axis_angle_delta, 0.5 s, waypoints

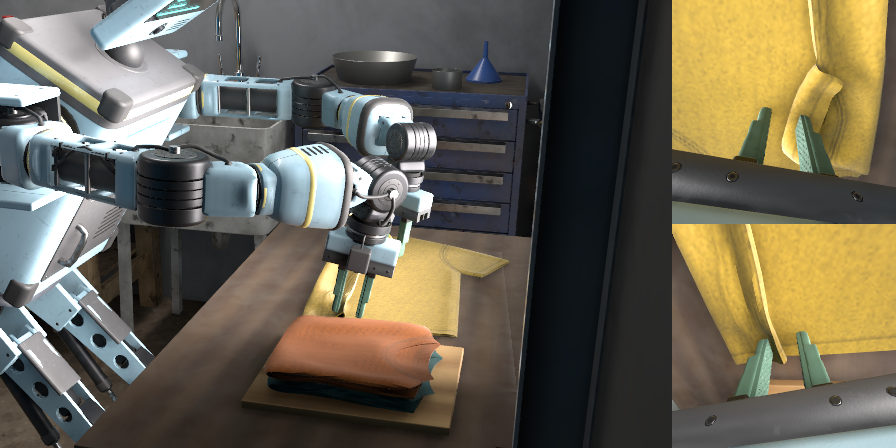R 597 -182 28, -20 -2 -98, 98 9 -20, 28. L 613 97 30, -14 0 -99, -92 38 13, 28. Base. Camera 863 -1347 575, -23 92 -32, 97 24 1

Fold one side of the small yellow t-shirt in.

right position: 4.1 0.4 0.4; rotation: 0.08 -1.00 0.00 10.1
left position: 5.3 -1.2 0.6; rotation: 0.05 -0.96 -0.28 8.4
